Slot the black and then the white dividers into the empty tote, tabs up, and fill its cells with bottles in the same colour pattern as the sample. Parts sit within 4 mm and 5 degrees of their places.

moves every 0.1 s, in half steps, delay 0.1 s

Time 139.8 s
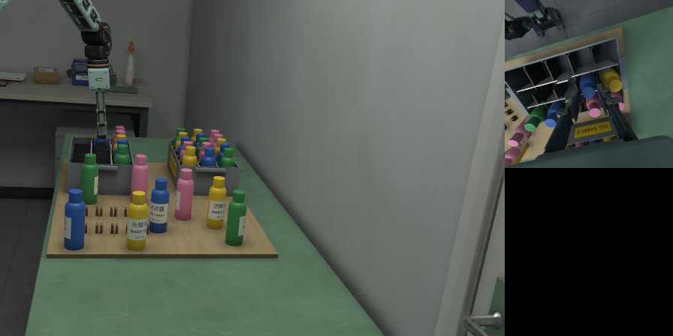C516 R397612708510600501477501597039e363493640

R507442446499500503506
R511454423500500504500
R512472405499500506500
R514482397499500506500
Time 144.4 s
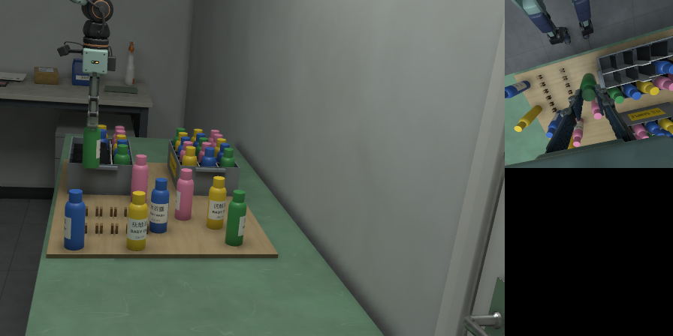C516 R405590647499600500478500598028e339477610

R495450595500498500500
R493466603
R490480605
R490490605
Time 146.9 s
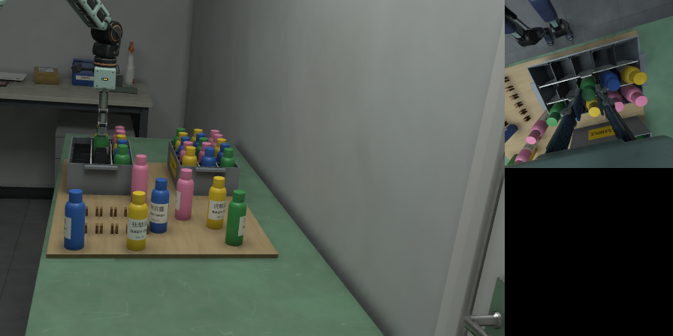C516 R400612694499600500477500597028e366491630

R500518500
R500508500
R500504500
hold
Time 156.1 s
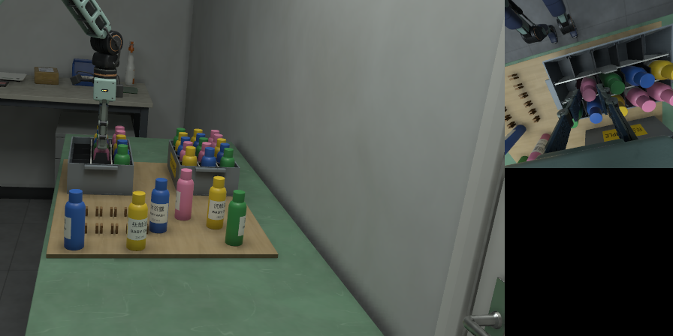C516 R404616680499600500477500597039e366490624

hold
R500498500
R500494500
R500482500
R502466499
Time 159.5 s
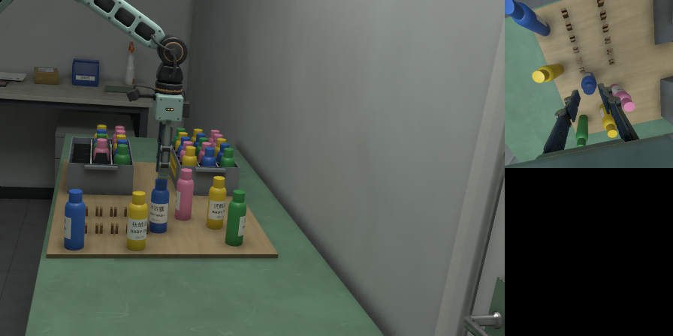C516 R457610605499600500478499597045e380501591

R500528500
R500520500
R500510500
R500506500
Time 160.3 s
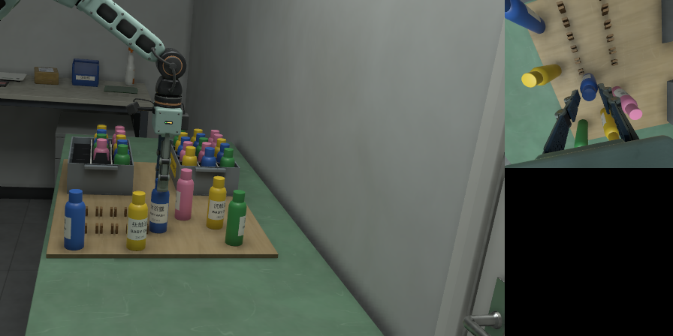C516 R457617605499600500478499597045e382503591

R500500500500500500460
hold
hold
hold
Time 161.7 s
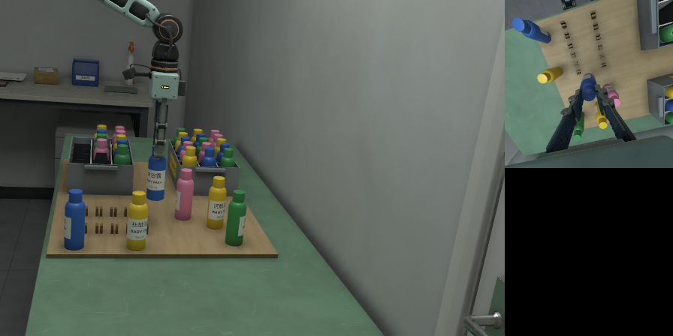C516 R452595612499600501478499597028e372494594

R440456570
R437466577
R435474578
R435478578
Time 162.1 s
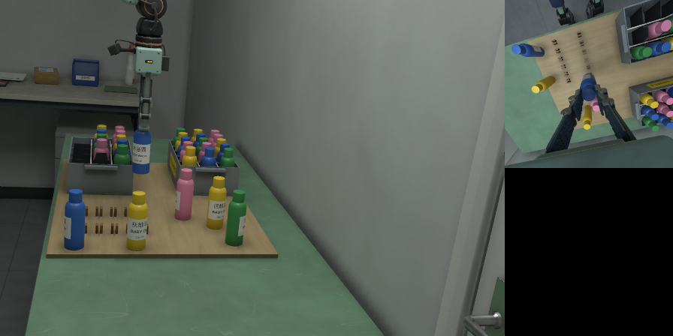C516 R440585627499600500478500597028e361486600

R435484578
R434488579
R434492579
R434496579
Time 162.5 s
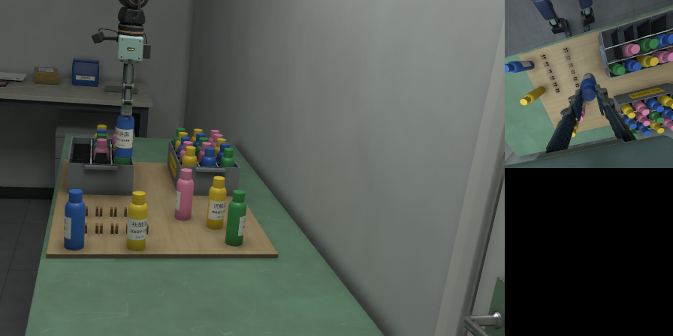C516 R425581644499600500478500598028e352481607

R434500576
R440504570
R453512557e499500510
R468520539
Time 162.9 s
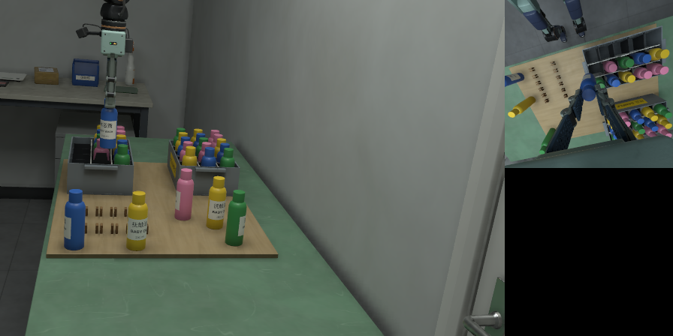C516 R411581661499600500478500597028e346479612

R484524517
R496520505
R500512500
R502506499
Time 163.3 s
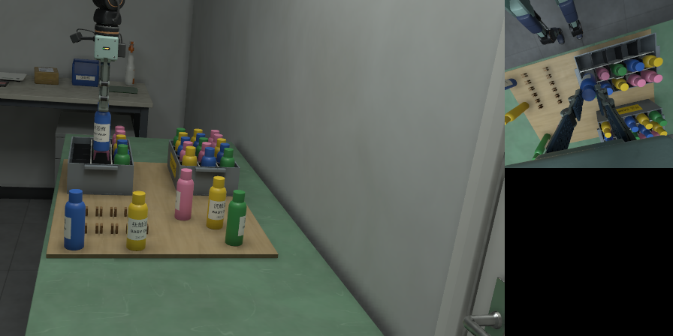C516 R407586667499600500478500597028e348480613

hold
hold
hold
R500512500
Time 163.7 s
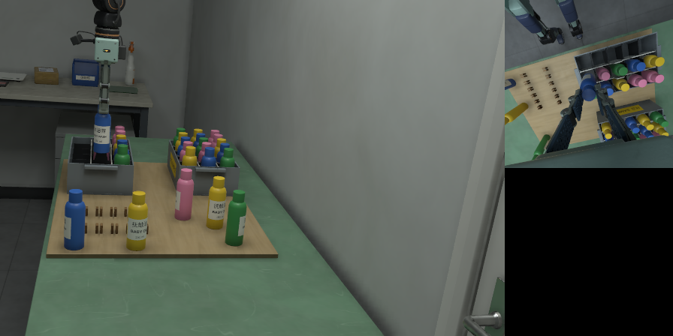C516 R407587667499600500478499597028e349480613

R500530500
R500552500
R500568500
R500578500
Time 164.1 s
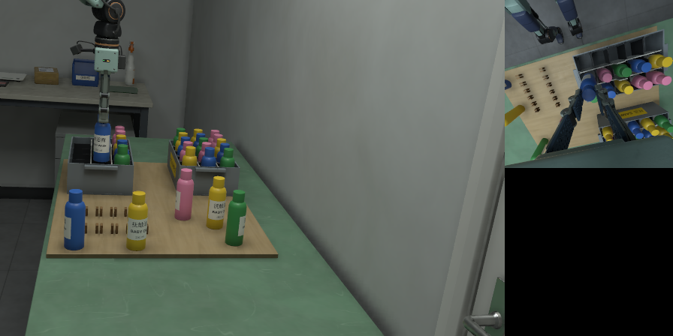C516 R407596667499600500478500598028e352481613

R500576500
R500562500
R499550498
R500532500
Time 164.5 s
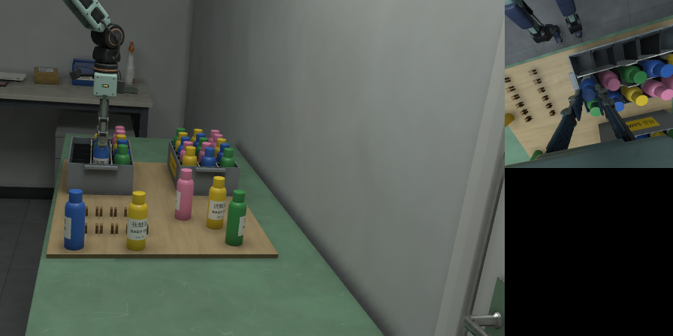C516 R407611667499600500478500597028e361486615

R500520500
R500508500
R500504500
hold
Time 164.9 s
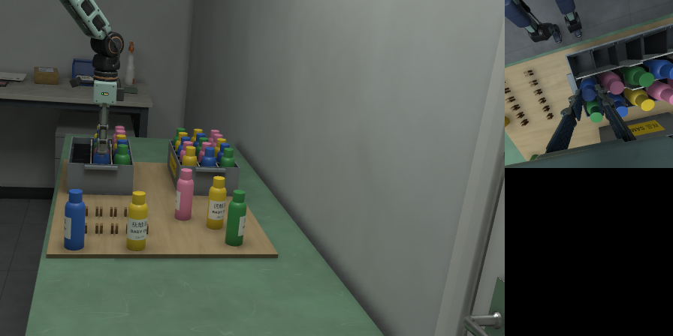C516 R407615667499600500478500597028e364487617

hold
R500502500500500500510
hold
R500500500
hold
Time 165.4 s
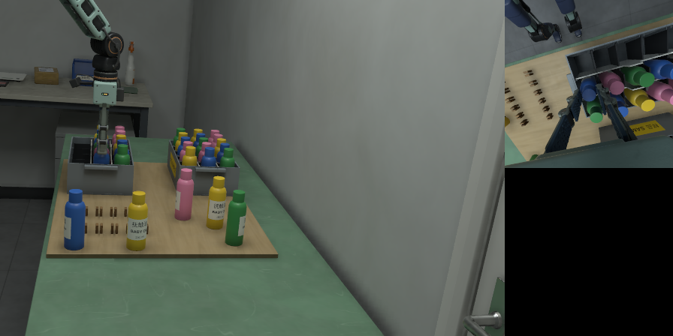C516 R407616667499600500478500597038e364487617

R500498500
R500498500
R500488500
R500474500
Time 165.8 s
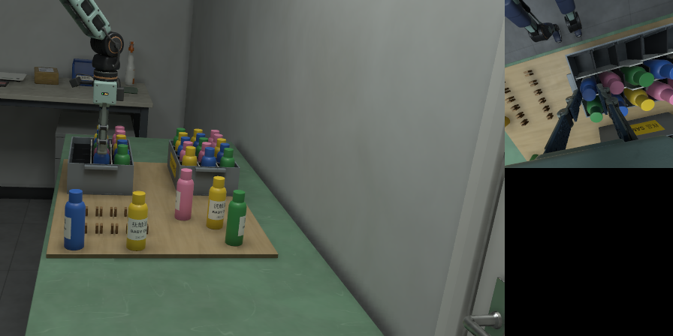C516 R407615667499600500478500597038e364487617

R511458491500500500506
R530444477501500497500e480486475
R554446462500500496500
R573460447500500493500
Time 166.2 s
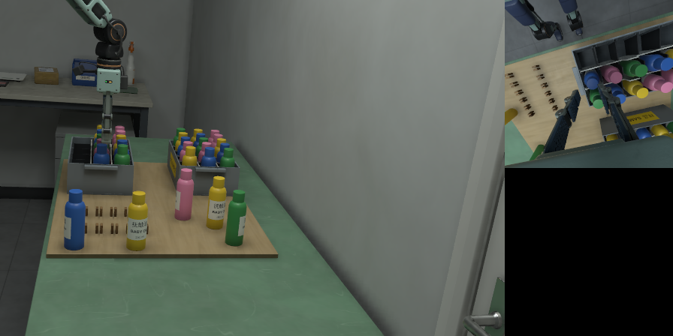C516 R412605663501600500478500597044e360485614

R585476443502500492500
R589484438502500492500
R589490438502500492500
R589492438501500490500
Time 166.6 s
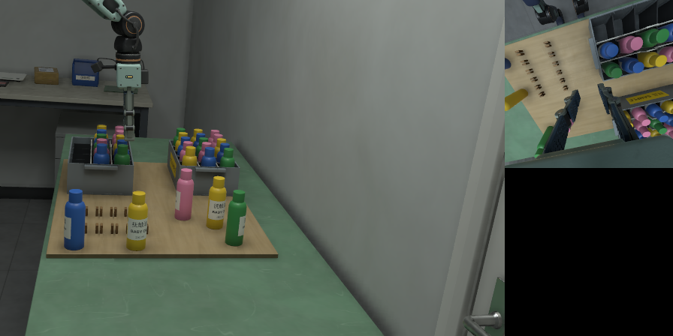C516 R430600650506600502478500597044e361485608

R589494438501500490500
R589494438503500489500
R590496437503500489500
R590498437503500489500
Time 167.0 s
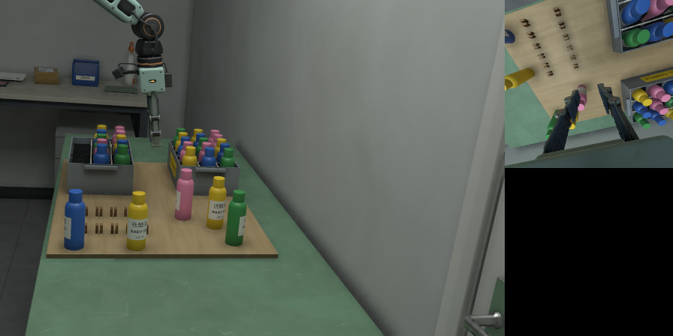C516 R447599638512599503477500597044e368489602

R587500439501500490500e537532468
R589500438501500490500
R590500437503500489500
R587502439503500489500
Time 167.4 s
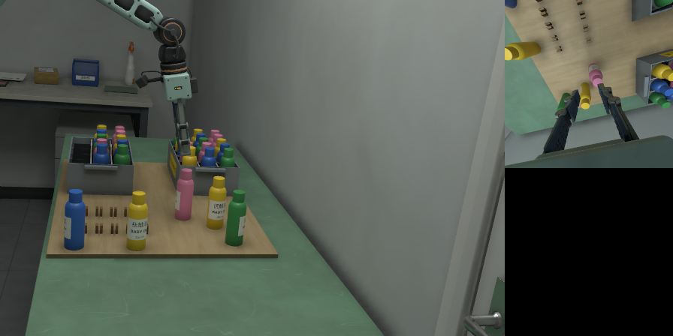C516 R469598622519598505477500597044e376496595

R589502438501500490500
R590504437501500490500
R588508441503500489500
R587510439503500489500
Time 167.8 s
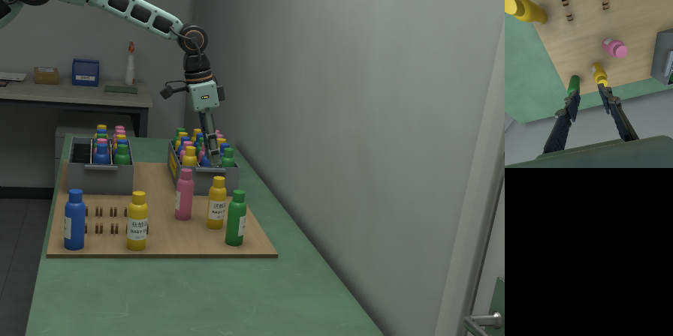C516 R489599608526596506477500597044e386507590

R574516449501500490500
R558522461500502493500
R536524478501502494500
R515522493500500496500
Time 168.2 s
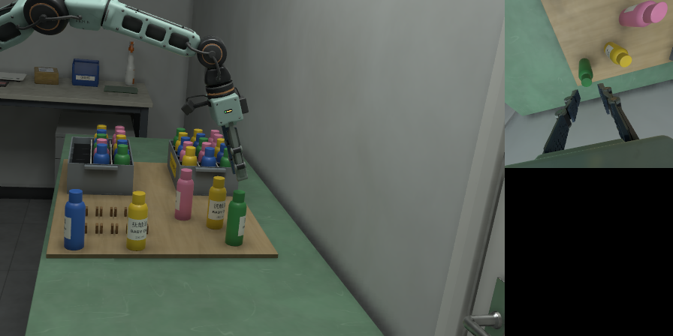C516 R503603597531595508477499597044e395521587

R502516499
R499510503
R500504500
hold
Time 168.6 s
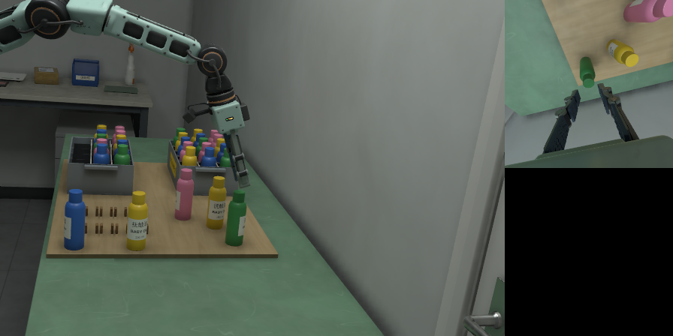C516 R504607597532594507477500597044e396523587

hold
R499510503
R500524504503500501500
R500534504
R501534502
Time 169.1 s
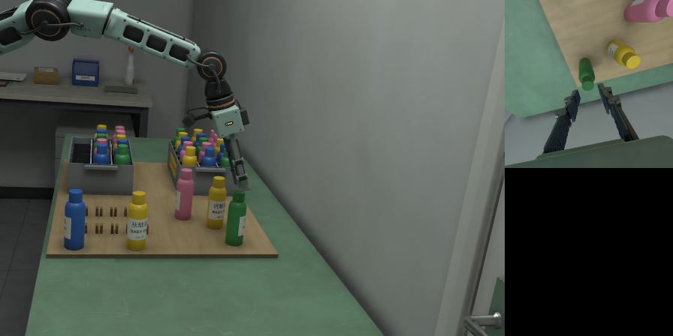C516 R504610597532594508477499597044e396524586

R500530500
R500520500
R500510500
R500504500
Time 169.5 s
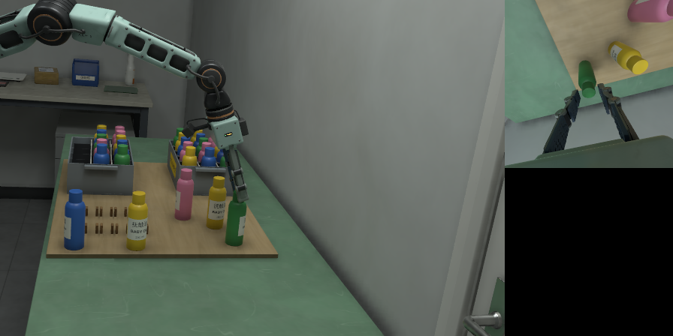C516 R504616598532594508477499597044e397526586

R500502500
R500500500500500500460
R500500500500500500460
R500500500500500500460
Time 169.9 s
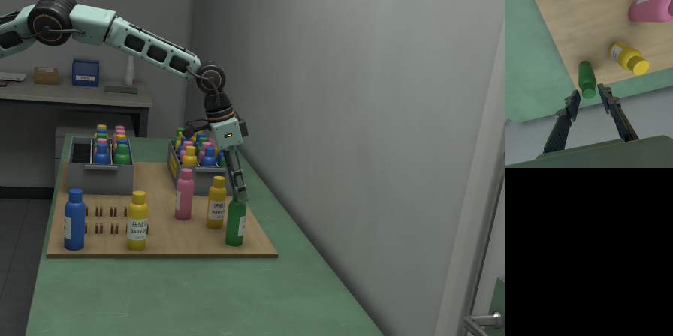C516 R504616597532594508477499597040e397526586

R500500500500500500466
hold
hold
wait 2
R498482501
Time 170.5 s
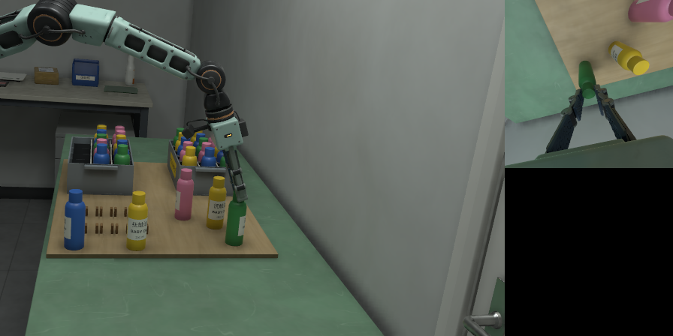C516 R504616597532594508477499597027e397526586

R498462501
R496434505
R491418508e482466502
R483406515e476458503
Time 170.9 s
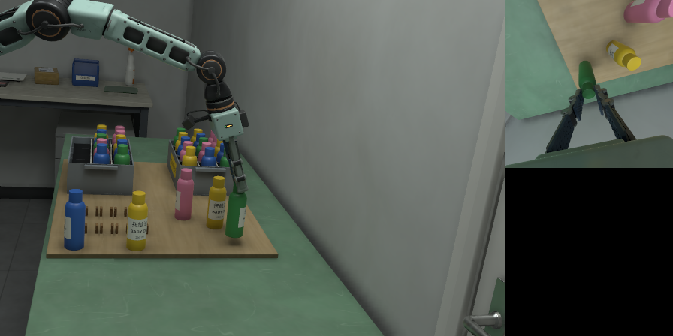C516 R504608598532594509477499597027e396523586

R476402522
R464408534
R455418542
R445432551
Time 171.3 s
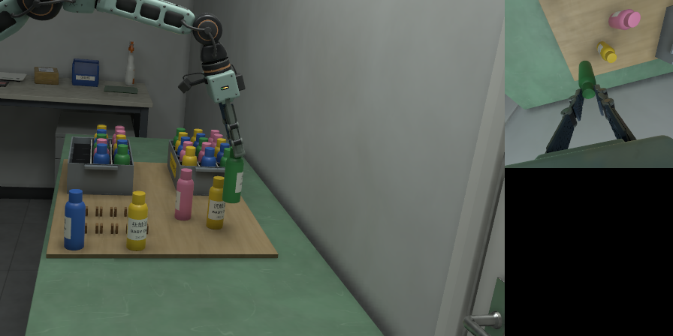C516 R499588603532594508477499597027e389512588

R438444560500500500500
R432458566
R429472568
R426484570
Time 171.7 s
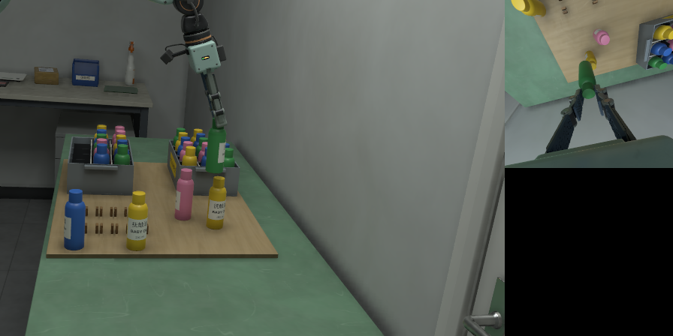C516 R486575616533594508478500597027e377498593

R427492571
R427496571
R426498570499500503500e455470523
R426498570e457474522
